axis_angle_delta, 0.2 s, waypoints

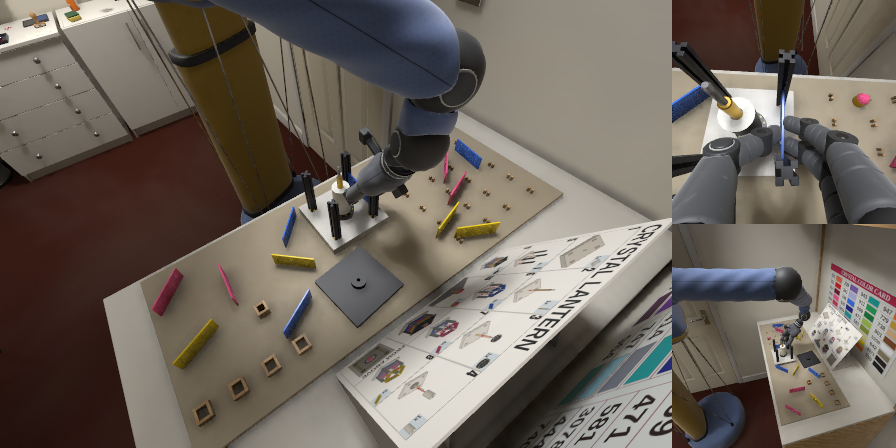R 686 -276 964, -49 23 -84, 36 93 5, 0, tips 0 -13 177, 15 7 178, -15 8 178. Base. Camera 952 -676 1472, -41 45 -79, 80 60 -7

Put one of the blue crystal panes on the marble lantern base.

position: 0.1 0.0 -1.7; rotation: 0.02 -0.99 -0.13 0.4; thumb: 0.0 1.7 -0.8; index: 0.0 -1.5 -0.7; middle: 0.0 -1.2 -0.6
base: 0.0 0.0 0.0
